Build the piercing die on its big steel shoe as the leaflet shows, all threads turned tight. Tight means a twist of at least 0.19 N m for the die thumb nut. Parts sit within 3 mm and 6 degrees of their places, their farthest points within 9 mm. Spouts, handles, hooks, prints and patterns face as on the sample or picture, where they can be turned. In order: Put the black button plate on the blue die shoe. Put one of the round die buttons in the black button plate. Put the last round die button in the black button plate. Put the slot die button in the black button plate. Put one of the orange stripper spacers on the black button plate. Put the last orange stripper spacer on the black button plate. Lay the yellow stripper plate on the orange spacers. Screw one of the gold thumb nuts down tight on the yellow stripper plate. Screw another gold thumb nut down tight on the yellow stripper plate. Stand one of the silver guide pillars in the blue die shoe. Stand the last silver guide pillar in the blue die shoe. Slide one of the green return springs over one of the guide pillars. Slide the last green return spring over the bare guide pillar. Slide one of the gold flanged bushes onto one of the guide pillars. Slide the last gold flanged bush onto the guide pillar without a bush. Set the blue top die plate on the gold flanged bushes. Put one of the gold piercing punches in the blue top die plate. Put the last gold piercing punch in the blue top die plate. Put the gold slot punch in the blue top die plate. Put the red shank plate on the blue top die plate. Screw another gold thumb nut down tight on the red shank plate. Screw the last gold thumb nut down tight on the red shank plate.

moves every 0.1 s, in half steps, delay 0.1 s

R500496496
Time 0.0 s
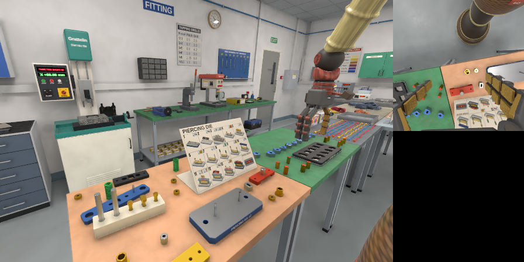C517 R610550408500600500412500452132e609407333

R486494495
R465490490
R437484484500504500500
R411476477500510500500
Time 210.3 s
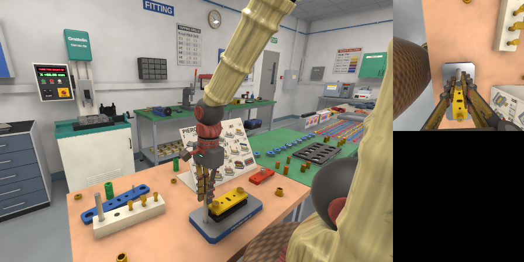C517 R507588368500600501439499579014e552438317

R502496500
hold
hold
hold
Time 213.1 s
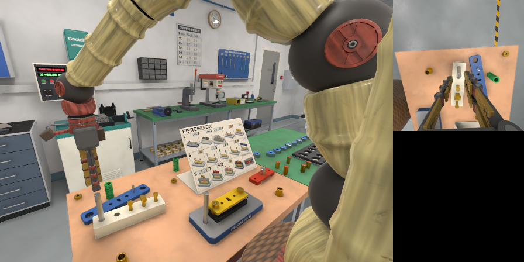C517 R421573365501600500441500580033e506452329

hold
R502500500
hold
hold
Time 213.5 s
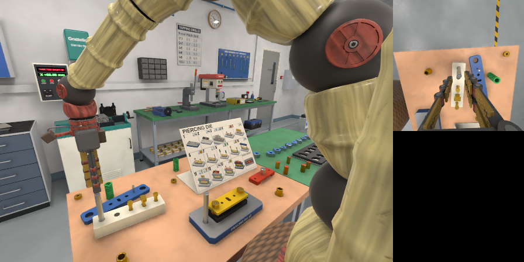C517 R421574365500600500441500580033e506453329

hold
R502518500
R502540502
R502554502
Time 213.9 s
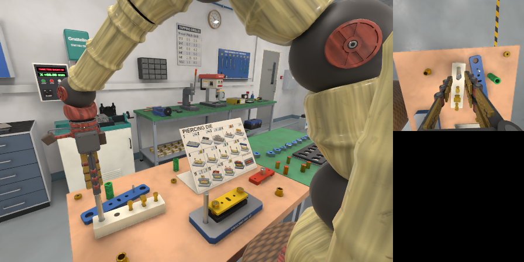C517 R421577365500600500441500580033e505453329

R500548500500500502500
R504534498
R506518498
hold
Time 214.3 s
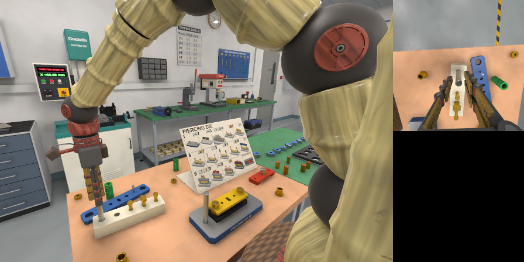C517 R421587365500600500441500580033e501457331

hold
R502496500
R502496500500500500467
hold
hold
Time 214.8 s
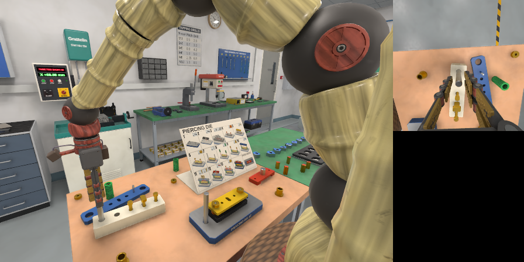C517 R421588365500600500441500580033e501458331

hold
hold
hold
hold
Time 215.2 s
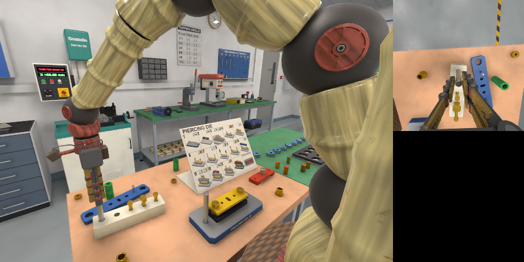C517 R421587365500600500441500580015e501458331

hold
hold
hold
hold
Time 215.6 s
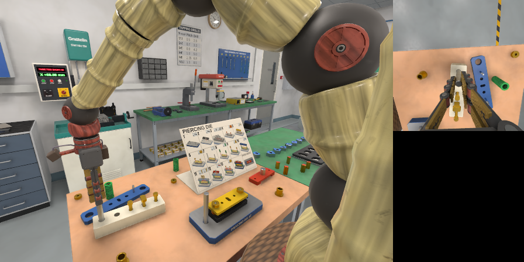C517 R421587365500600500441500580014e501458331

hold
R502478498
R502460498
R502442500
R510438499
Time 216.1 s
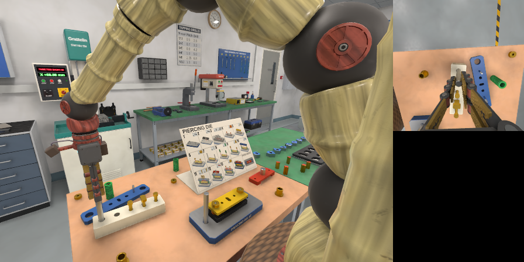C517 R421583365500600500441500580014e502456331

R534442502
R564450504
R591458507
R607466508
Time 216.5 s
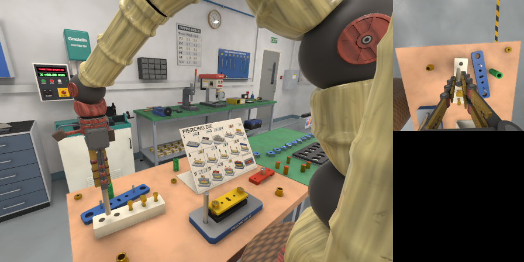C517 R430572366499600500441499580014e511450328

R613474505
R611478508
R609478510
R609480514
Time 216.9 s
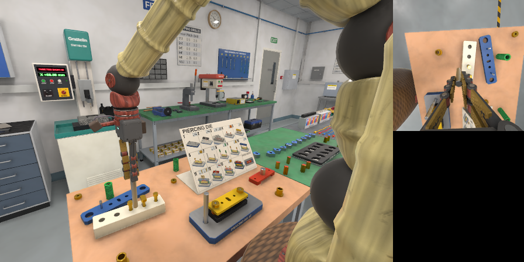C517 R452567368499600500441499580014e528442324

R611480516
R611480520
R610480524500498498500
R608480526
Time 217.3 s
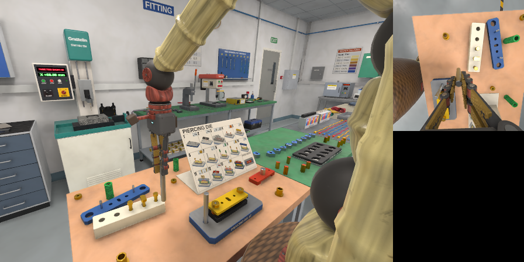C517 R475564373499600500441499580014e543437319

R608478530
R606478532
R606478536
R606480538
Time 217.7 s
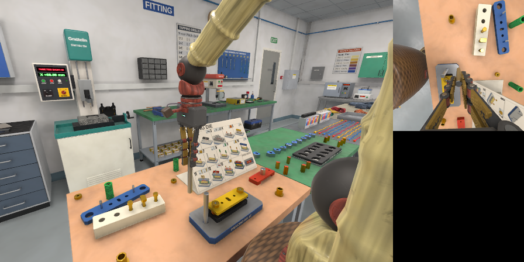C517 R497560379498600500440499580014e555435313

R605480540
R605480540
R607480540
R607482540
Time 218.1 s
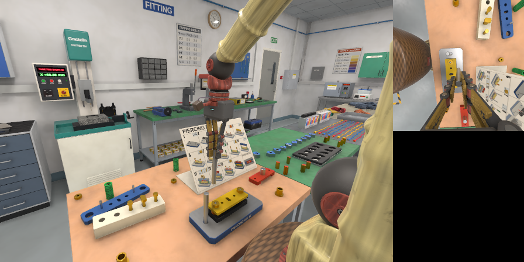C517 R518557388498600500440499580014e560434309

R607490540
R604504538
R594530537
R582554531
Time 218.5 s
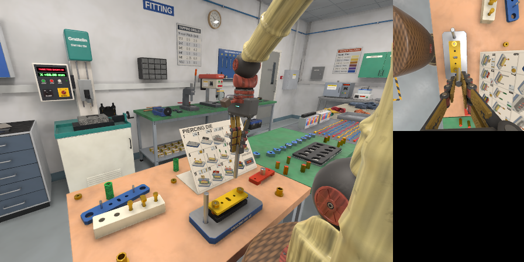C517 R539557396498600500440499580014e562434308

R561578522500498498500
R541588514
R520578505
R508556502
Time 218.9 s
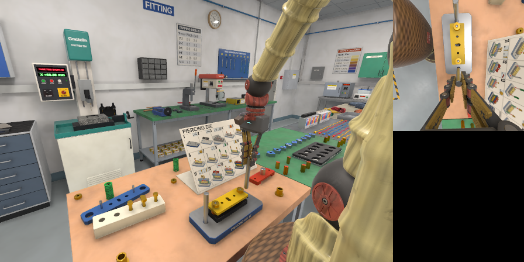C517 R550574401499600499439500580014e561436320

R502532500
R500516498
R500504498
hold
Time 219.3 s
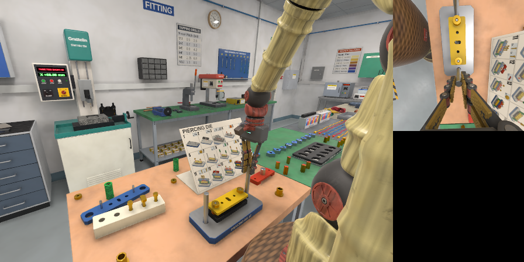C517 R551581401499600500439500580014e560438326

hold
hold
hold
R500498498
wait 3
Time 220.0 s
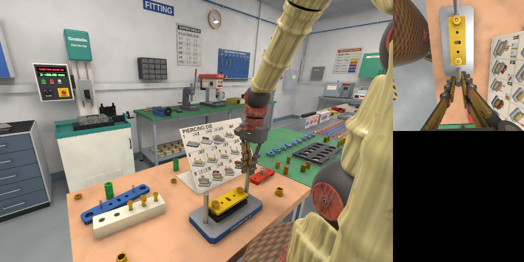C517 R551581401499600500439500580014e560439327

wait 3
R500500500
R500506502
R502510500
R502510500
R502512498
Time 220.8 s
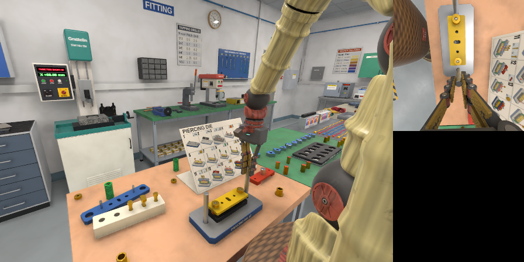C517 R551583401499600499439500580014e560439328

R500516496502500500500
R500520496
R500522496
R500522498
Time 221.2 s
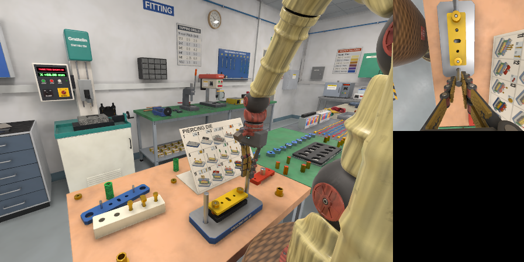C517 R551586401500600500439500580014e560440330

R500518498
hold
hold
R500502498500500500500
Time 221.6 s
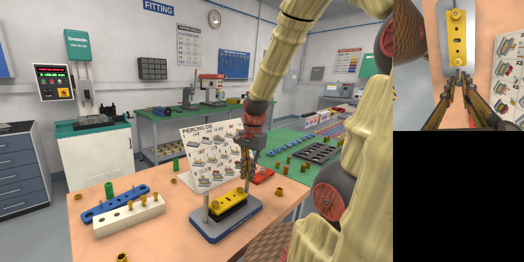C517 R551588401500600500440500580014e560441332

R500496498
R500494500
hold
hold
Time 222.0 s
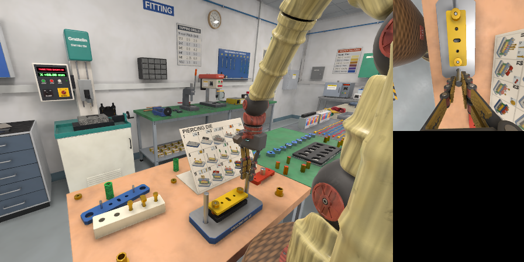C517 R551588401500600500440500580014e560441332

R500494498500500500512
hold
hold
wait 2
R502498498
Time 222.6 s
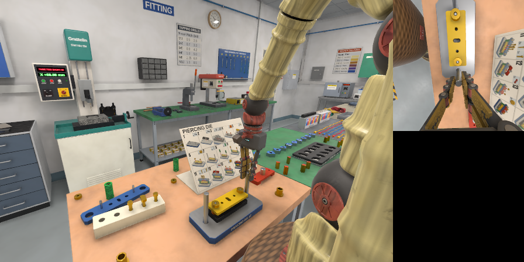C517 R550587401500600500440500580021e560441332

hold
hold
R502488498
R500466498
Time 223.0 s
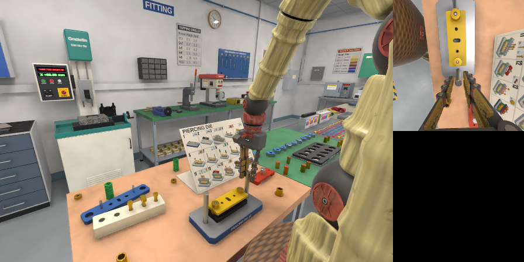C517 R551588402500600500440500580026e560441332

R500438500
R496412500
R488398509500500500521
R479396517
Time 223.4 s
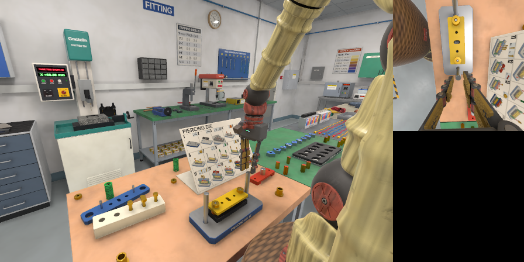C517 R550576402500600500440500580026e561437324

R466404530
R450414543
R437430554
R427448560
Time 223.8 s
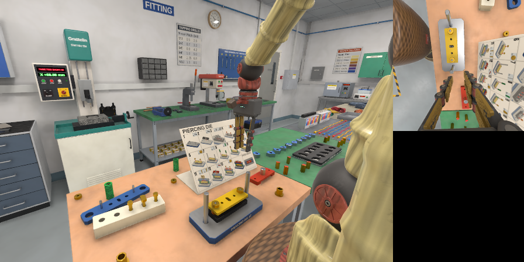C517 R543556407501600500440500580034e560435318

R424464565500498502500
R420472567
R420478567
R418480567
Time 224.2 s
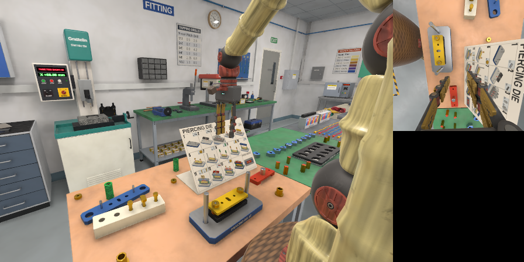C517 R527548421501600500439500579047e555436329

R418480567
R418480567
R420480567
R420480567
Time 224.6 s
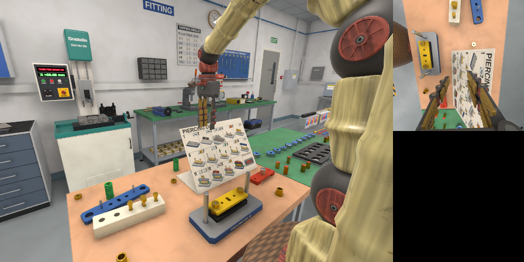C517 R509544435501600500439501579047e547440343

R420480567502498502500
R420482567
R420492567
R422508567
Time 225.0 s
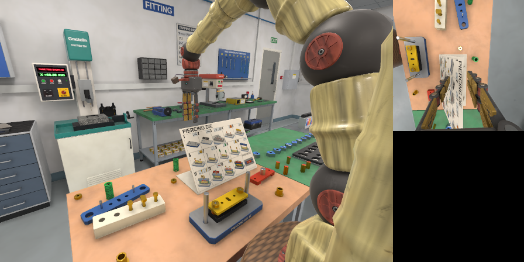C517 R491540449501600500438501579047e537448357

R427534560
R441560550
R458584535
R477598519502498502500
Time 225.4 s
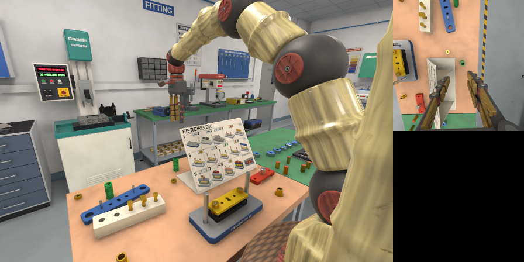C517 R475547462501600500438501579047e526460371

R492604508
R502608502
R506608498
R506606498
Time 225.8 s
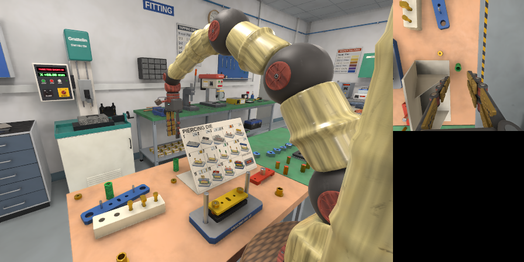C517 R471569465500600500438500578047e522469377

R504590498
R504570498
R504542498
R504524498
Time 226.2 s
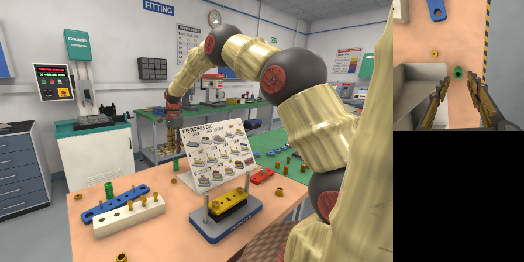C517 R471588465500600500438500578047e520476381

R504510498
R502504500
hold
R502498500
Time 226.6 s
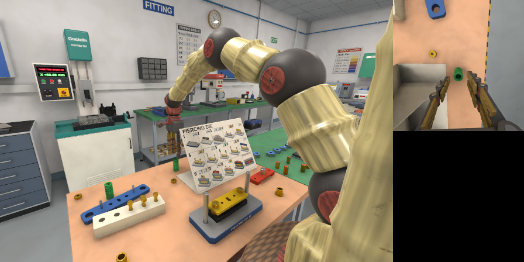C517 R471593464500600500438500578047e519477381

hold
hold
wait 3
R506496500
hold
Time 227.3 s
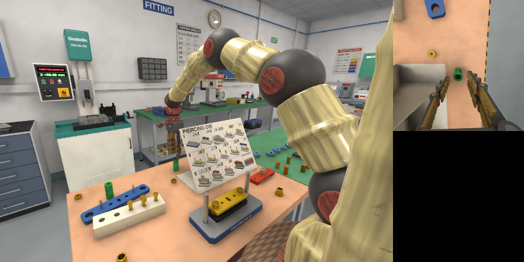C517 R471593465500600500438500578047e519477381

R504496498
hold
hold
R506516500
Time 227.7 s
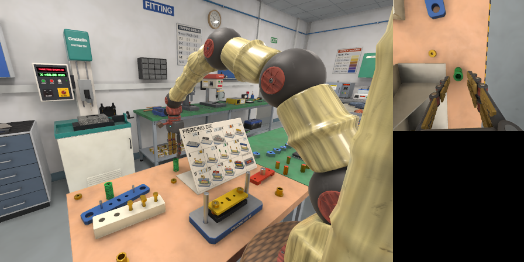C517 R471593465500600500438500578047e519477381

R508538502498500500500
R508550500
R504544500
R504530498
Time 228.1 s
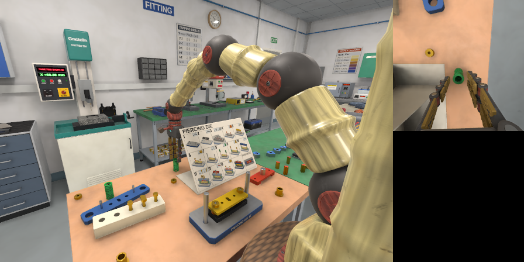C517 R472601465500600499438501578047e519481384

R504516498
hold
hold
R502496500500500500460
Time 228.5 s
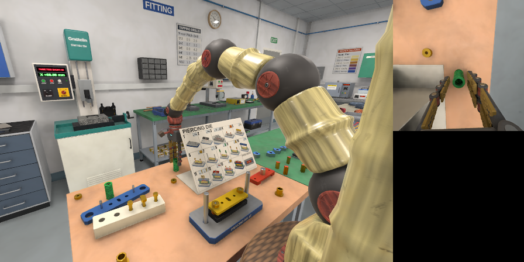C517 R472605465500600500438500578047e518483385

R502496498500500500460
R502498498500500500460
hold
hold
